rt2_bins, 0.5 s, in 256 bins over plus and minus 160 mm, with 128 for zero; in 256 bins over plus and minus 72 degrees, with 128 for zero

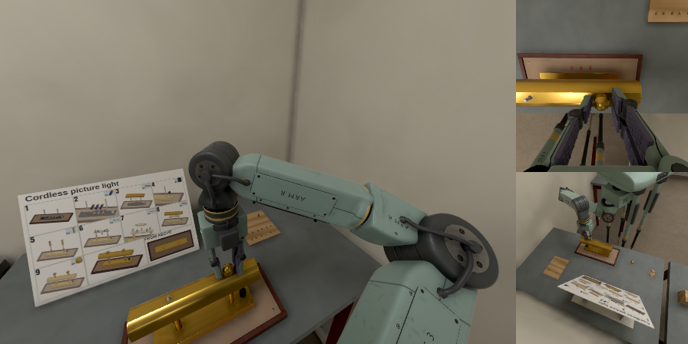R 507 95 164, 0 0 -100, 52 -86 0, 32. Base. Camera 248 7 518, 91 7 -41, 8 -100 0

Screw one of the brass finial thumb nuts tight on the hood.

0 128 128 128 128 128 231 187 128 128 128
